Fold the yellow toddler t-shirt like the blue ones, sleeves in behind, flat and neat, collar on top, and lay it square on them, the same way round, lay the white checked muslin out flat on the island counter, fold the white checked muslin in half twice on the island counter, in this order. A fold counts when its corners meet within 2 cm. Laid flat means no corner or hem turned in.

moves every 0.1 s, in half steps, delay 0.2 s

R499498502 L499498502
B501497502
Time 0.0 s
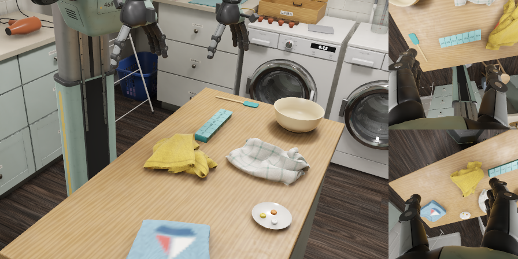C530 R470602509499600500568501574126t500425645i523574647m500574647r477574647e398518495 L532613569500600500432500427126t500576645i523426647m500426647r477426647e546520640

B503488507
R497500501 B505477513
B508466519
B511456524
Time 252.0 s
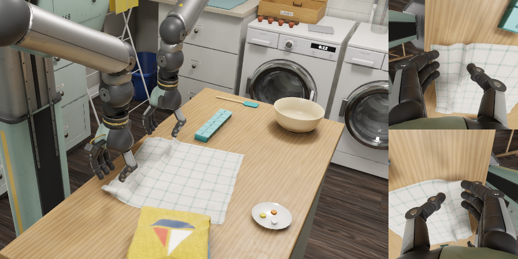C530 R459666467495600502411495545029t500476644i523523646m500523646r477523646e425553417 L486668530495600501595505471055t500537645i523464647m500464647r477464647e521551579

R500514503t500499500i500501500m500499500r500500501e493530493 L499516501500496497500t500507500i500493500m500493500
R500516503t500503500i500499500m500498500r500498500e499524496 L499518501
R499514501t500499501m500501500r500501500 L500516503
R499514501m500501500r500500499 L500516503
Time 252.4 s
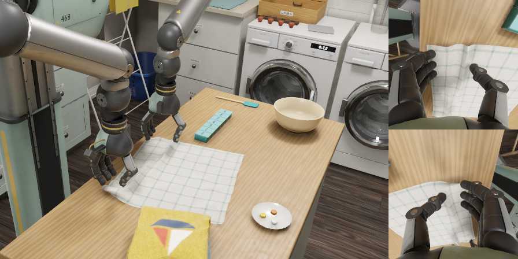C530 R460669467498600501411497545027t500477644i523523646m500521646r477522647e424558416 L486672529497600501596503473067t500543645i523458647m500458647r477458647e521554577

R500514503r500501500 L497516503
R500510503 L499512501
R499508501 L501508501
R499506501 L500506503
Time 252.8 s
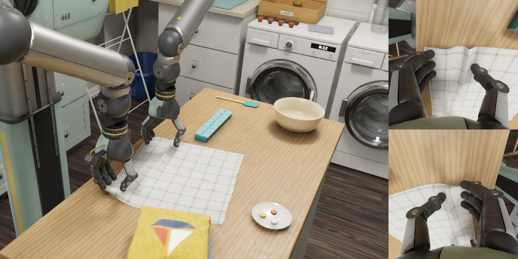C530 R460672466498600501411497545028t500477645i523522646m500522647r477522647e425560417 L486676529497600501596503473069t500544645i523457647m500457647r477458647e521557576

L497504503
R500500503 L497502503t500501500i500499500m500499500r500499500
R498500504 L498502504500502500500t500502500
R498502504 Lt500502500i500498500m500498500r500498500
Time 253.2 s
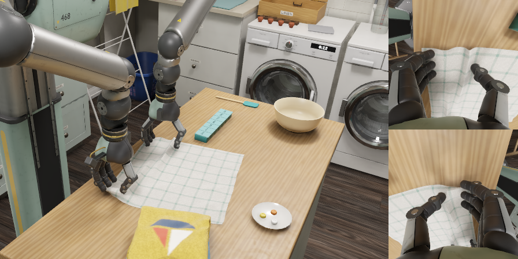C530 R460674466498600501411497545028t500476645i523522646m500522647r477522647e425561417 L486676529498600501596502473069t500544645i523457647m500457647r477457647e521557576

R500500506 L500502506500502500500t500502500i500499500
R500500508 L500502508t500503500i500499500
R499500511 L501502510500502500500t500503500i500499500r500499500
R501500513 L502502511t500504500i500498500m500498500r500498500e505512514
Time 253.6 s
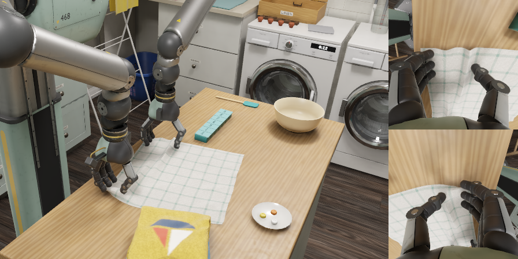C530 R460674467498600501411497545028t500476645i523522646m500522647r477522647e426561417 L486677530498600501596502472072t500546645i523456647m500456647r477456647e521557576

R501500513 L501502513501502501500
R499500511 L501500513t500503500i500498500m500498500r500497500
R501500510 L501500513500502500500m500498500
R501502510 L501502513499502501500t500502500
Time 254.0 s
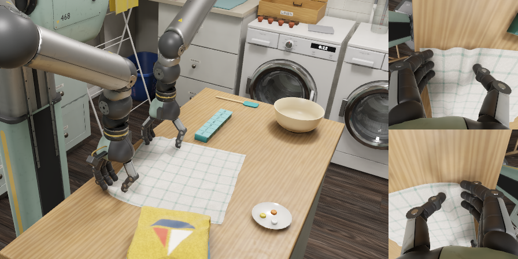C530 R460675469498600501411497545028t500476645i523522646m500522647r477522647e428562418 L487677531498600501596502470077t500549645i523454647m500454647r477454647e522559578

R501502510 L501500513499502501500i500499500
R501502510 L501500513500502500500i500498500m500499500
R501502510 L502502511e504508513
R500504508 L502500511501502501500t500501500m500498500r500499500e504514516
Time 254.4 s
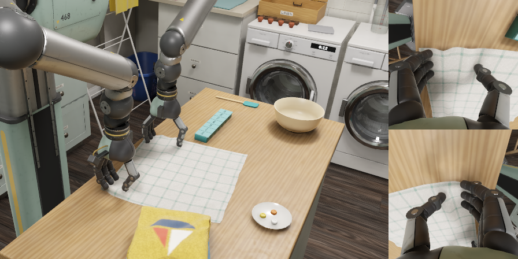C530 R460675471498600501411497545028t500476645i523522646m500522647r477522647e429563419 L487677533498600500595502469080t500551645i523453647m500453647r477453647e522558581

R500506508500502500500 L501500510
R499506511500506500500 L500500508500502500500t500501500i500499500r500498500
R500506508499506499500 L500502506500502500500
R498506507500506500500 L498500504500502500500i500499500
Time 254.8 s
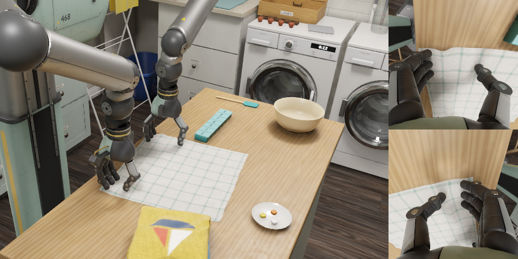C530 R461677473498600501412497547028t500476645i523522646m500522647r477522647e431564420 L488677535498600500594502467082t500552645i523452647m500452647r477452647e523560583

L498500504
hold
Lt500499500
R499500501
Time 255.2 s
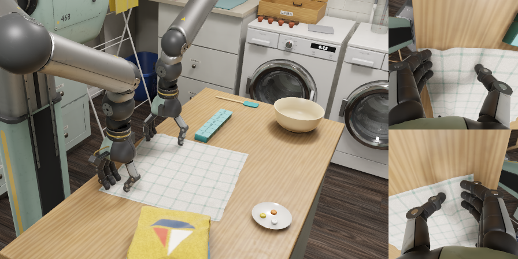C530 R461678474498600501413497550028t500477645i523522646m500522647r477522647e431565420 L488677535498600500594502466083t500552645i523452647m500451647r477451647e523560583

hold
hold
Lt500499500
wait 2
R499488501t500499500i500501500 L499488501
R499476501 L499476501t500498501
R497472503 L499472501t500499500
R497472503m500501500 L499474501
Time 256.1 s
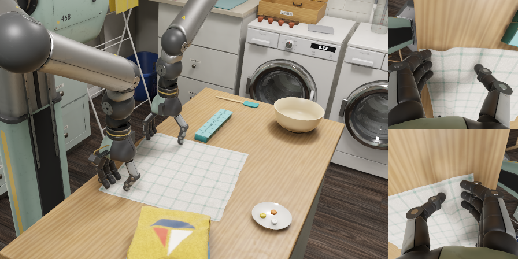C530 R461675473498600501413497550029t500476645i523522646m500522647r477522647e431564420 L488674535498600501594502466082t500551645i523452647m500451647r477451647e523558584

R499476501 L499476501
R500480500t500498500i500502500m500502500r500502500 L499480501t500499500i500501500m500501500r500501500
R501484501500498500500 L500484500t500497500
R504486502500496500500 L504486499t500499500
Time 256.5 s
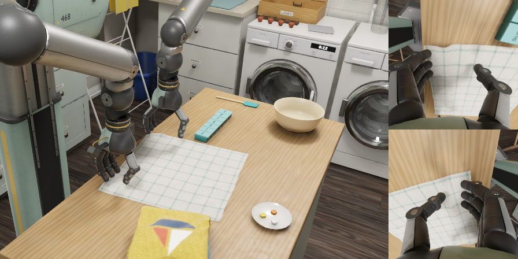C530 R461670473498600501413497550030t500475645i523523646m500523647r477523647e430561419 L488669536498600500594502466081t500550645i523452647m500451647r477451647e523554585

R509486498500496500500i500501500m500501500r500502500 L509488498501500501500t500499500
R513486496500496500500t500498500i500502500m500502500e504484504 L511488498t500496500i500503500m500503500r500502500
R519488497500496500500r500502500 L516488496t500498500r500503500
R526488495500496500500 L521488497i500501500m500501500r500501500
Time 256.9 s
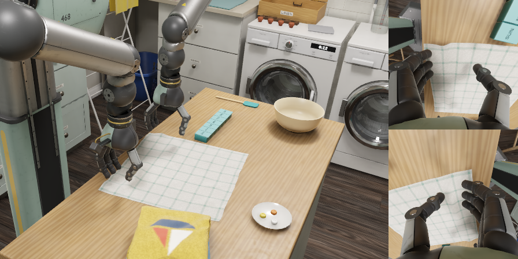C530 R463668473498600501412497547034t500474645i523525646m500525647r477525647e430558419 L490667535497600501594503466078t500548645i523453647m500452647r477452647e523553586

R530488494500496500500t500498500i500502500m500502500r500502500 L527488494t500495500i500503500m500502500r500503500
R533488492500494500500 L530490491500498500500t500499500m500503500e500488503
R539488489500494500500t500498500i500502500m500502500r500502500 L534490490t500501500i500501500m500501500r500501500e500488503
R543488488500496500500 L539490489t500496500i500503500m500504500r500503500e500492503
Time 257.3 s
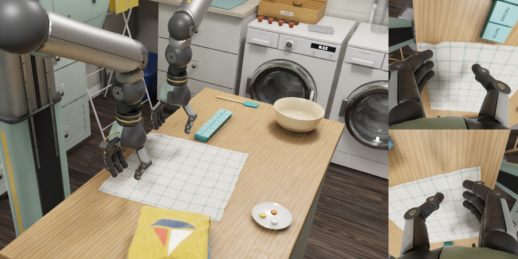C530 R469665471497600501410497544038t500472645i523527646m500527647r477527647e432556421 L496664533497600501594503467072t500545645i523456647m500455647r477455647e523550588

R549490488500496500500t500497500i500502500m500502500r500502500 L542492489t500498500m500503500e499494501
R551490488500496500500t500498500i500501500r500501500 L546490488i500501500m500501500r500501500
R554490485500496500500t500497500i500502500m500502500r500502500 L550490487500500503500t500494500i500503500m500503500r500503500
R559490484500496500500t500499500 L552492485t500497500
